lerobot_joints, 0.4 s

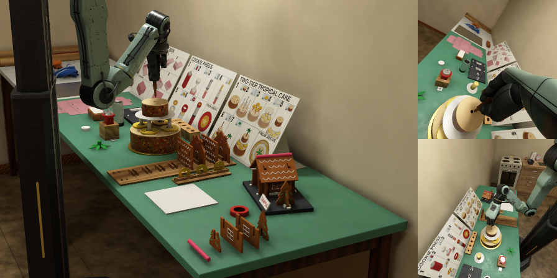R joints -36 -4 139 29 -106 -34, 291 288 283, 0 1 -100, 7 100 1, 4, tips 19 42 148, 31 65 150, 8 66 149, -14 52 68. Torso joints 791. Base. Camera 175 -2182 855, 12 94 -32, 99 -13 0
{"j1.pos": -36.3, "j2.pos": -4.4, "j3.pos": 139.3, "j4.pos": 29.1, "j5.pos": -106.5, "j6.pos": -34.4, "grip.pos": 4, "thumb_x.pos": 19.4, "thumb_y.pos": 41.9, "thumb_z.pos": 148.3, "index_x.pos": 31.2, "index_y.pos": 64.7, "index_z.pos": 150.2, "middle_x.pos": 7.6, "middle_y.pos": 65.7, "middle_z.pos": 149.3, "ring_x.pos": -14.2, "ring_y.pos": 51.8, "ring_z.pos": 67.9, "t1.pos": 791.1, "forward.pos": 0.0, "left.pos": 0.0, "turn_left.pos": 0.0}

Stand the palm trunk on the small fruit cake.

{"j1.pos": -36.3, "j2.pos": -4.5, "j3.pos": 138.8, "j4.pos": 28.9, "j5.pos": -106.5, "j6.pos": -35.0, "grip.pos": 0, "thumb_x.pos": 19.4, "thumb_y.pos": 46.9, "thumb_z.pos": 146.3, "index_x.pos": 30.0, "index_y.pos": 59.9, "index_z.pos": 148.5, "middle_x.pos": 7.6, "middle_y.pos": 63.7, "middle_z.pos": 148.3, "ring_x.pos": -14.2, "ring_y.pos": 51.8, "ring_z.pos": 68.2, "t1.pos": 791.1, "forward.pos": 0.1, "left.pos": 0.0, "turn_left.pos": 0.0}
